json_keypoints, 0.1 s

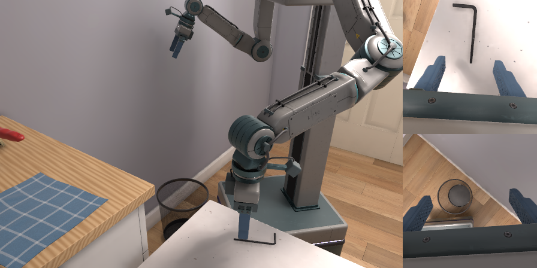R 468 -240 960, 43 0 -90, 0 -100 0, 110. L 415 687 807, 0 0 -100, 35 94 0, 68. Camera 610 1221 1312, -16 -87 -46, -98 18 1
{"right": {"points": [417.0, -240.1, 1068.4, 468.3, -175.4, 959.7, 468.1, -305.4, 960.0]}, "left": {"points": [415.0, 687.1, 927.4, 430.1, 727.9, 807.2, 399.5, 645.3, 807.6]}}

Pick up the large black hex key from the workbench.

{"right": {"points": [417.3, -240.2, 1068.1, 468.6, -175.4, 959.6, 468.5, -305.4, 959.6]}, "left": {"points": [417.9, 688.9, 893.5, 426.4, 711.8, 773.6, 410.1, 666.5, 773.5]}}
